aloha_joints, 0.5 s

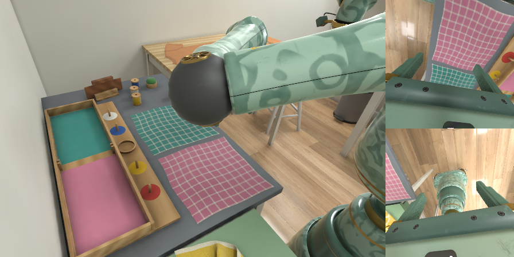R joints 101 25 -102 122 -119 95 -112, 343 -60 240, 0 0 -100, 0 -100 0, 110. L joints 64 59 -73 121 107 -108 94, 385 262 172, 0 0 -100, 0 100 0, 110. Torso joints 379. Base. Camera -10 661 545, 65 -44 -61, -54 -84 4
[1.125, 1.033, -1.278, 2.109, 1.860, -1.891, 1.645, 1.00, 1.762, 0.428, -1.781, 2.125, -2.077, 1.650, -1.949, 1.00, 0.379, 0.000, 0.000, 0.000]

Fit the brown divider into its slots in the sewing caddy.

[1.127, 1.032, -1.279, 2.109, 1.862, -1.893, 1.648, 1.00, 1.762, 0.429, -1.781, 2.124, -2.076, 1.649, -1.952, 1.00, 0.379, 0.023, -0.021, 0.080]
